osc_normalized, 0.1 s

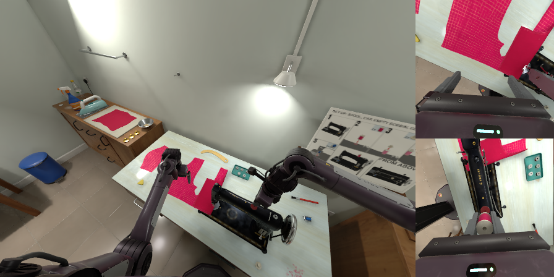R 413 -176 1061, 8 13 -99, 86 -50 0, 27. L 523 211 965, 0 0 -100, 0 -100 0, 110. Base. Camera 138 7 1660, 73 8 -68, 11 -99 0

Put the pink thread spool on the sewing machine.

[0.000, -0.001, -0.017, 0.000, 0.000, 0.000, 0.99, 0.000, 0.000, 0.000, 0.000, 0.000, 0.000, -1.00, 0.000, 0.000, 0.000]
